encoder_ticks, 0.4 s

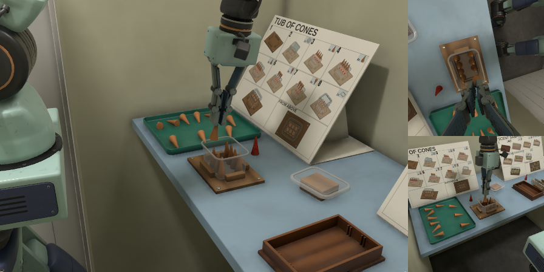R joints 6 27 26 111 -6 51 -73, 423 140 128, -15 7 -99, -98 -10 14, 5. Torso joints 346. Camera 128 -667 476, 28 86 -42, 95 -31 0
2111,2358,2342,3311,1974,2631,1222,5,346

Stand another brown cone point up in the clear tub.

2084,2391,2317,3331,1967,2576,1230,6,345
